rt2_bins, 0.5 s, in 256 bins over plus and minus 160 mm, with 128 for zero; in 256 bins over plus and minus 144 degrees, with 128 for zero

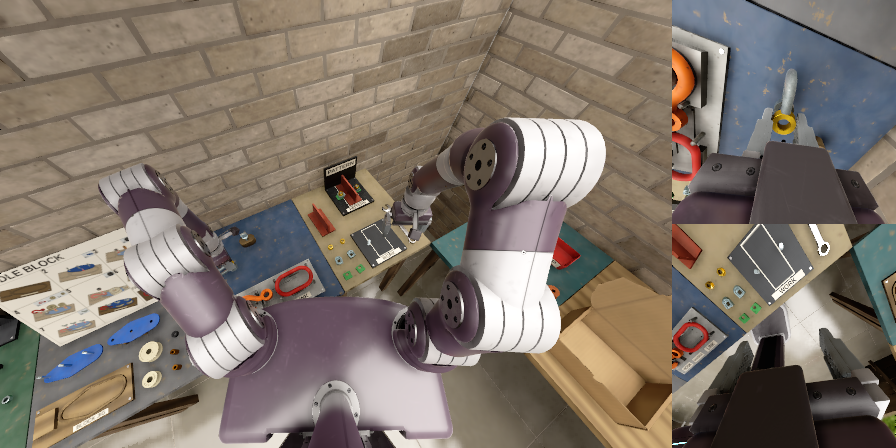R 357 -208 286, 0 0 -100, 0 -100 0, 94. L 351 406 73, 0 0 -100, 79 61 0, 32. Base. Camera 12 1 883, 53 -1 -85, -2 -100 0

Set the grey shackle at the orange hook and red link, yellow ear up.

0 128 127 128 128 128 128 0 113 82 154 128 128 84 255 128 128 128
